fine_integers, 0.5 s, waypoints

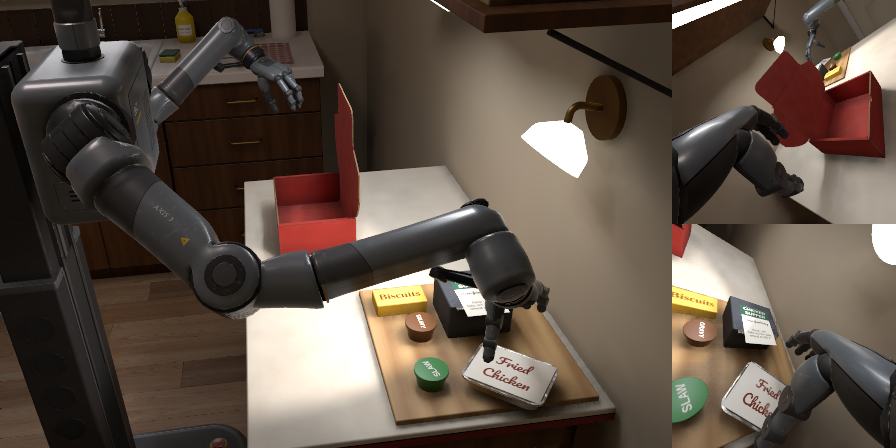R 681 -367 131, 5 5 -100, 66 74 7, 96, tips 17 -25 116, 30 117 117, 6 118 118, -19 117 115. L 411 492 235, 31 -14 -94, -62 72 -31, 62, tips 17 -8 124, 27 -86 125, 6 -86 125, -13 -40 67. Base. Camera 312 -1103 770, 12 86 -49, 99 -16 -3
68139,-36703,13128,11089,29072,1051,9600,1663,-2479,11643,3033,11727,11658,560,11802,11829,-1905,11728,11504,41087,49201,23508,-10323,26875,-3574,6187,1699,-779,12400,2715,-8617,12474,560,-8615,12463,-1311,-4032,6652,0,0,0

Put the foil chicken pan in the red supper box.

69490,-36817,4072,11092,29118,757,9600,1662,-2393,11631,3010,11691,11648,560,11749,11858,-1911,11786,11450,41110,49204,23498,-10325,26877,-3573,6214,1706,-758,12398,2681,-8654,12471,560,-8655,12510,-1313,-4032,6662,-7,0,3
